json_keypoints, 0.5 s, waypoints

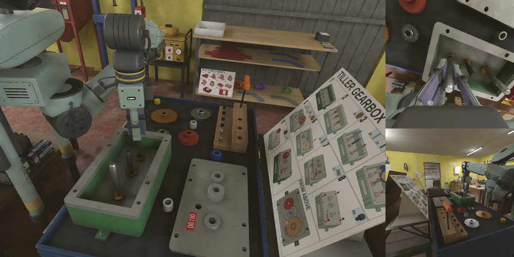R 467 -158 117, 0 0 -100, 10 -100 0, 13. Base. Camera 558 -651 480, 9 81 -58, 100 -7 6
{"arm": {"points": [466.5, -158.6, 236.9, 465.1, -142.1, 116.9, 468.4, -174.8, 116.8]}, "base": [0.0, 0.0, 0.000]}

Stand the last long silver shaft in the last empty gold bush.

{"arm": {"points": [466.3, -159.5, 211.7, 465.5, -149.4, 91.7, 467.5, -169.3, 91.7]}, "base": [0.0, 0.1, 0.000]}
